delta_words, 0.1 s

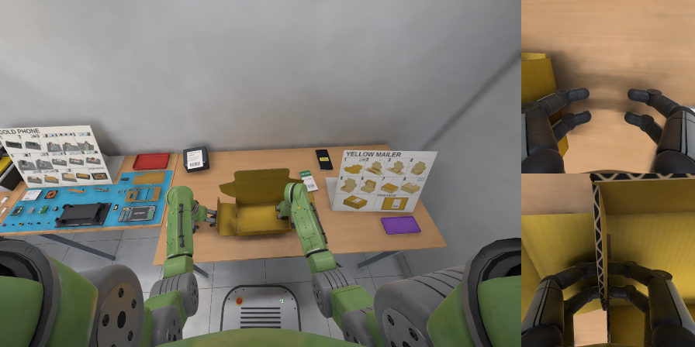R 126 858 364, 0 99 11, -100 0 -6, 0, tips 19 -9 129, 18 5 129, -18 7 129, -18 -7 129. L -249 851 321, 14 99 0, -99 14 -7, 48, tips 19 32 130, 18 -32 131, -18 -31 131, -18 32 131. Base. Head 0 55. Camera 863, 0 82 57, 100 0 0

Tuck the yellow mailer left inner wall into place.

R down 7 tipnear 1t500506496i500490495m500487493r500513494 L right 24 up 5 away 2 tipright 3i500499500m500499499r500500500 B500500500
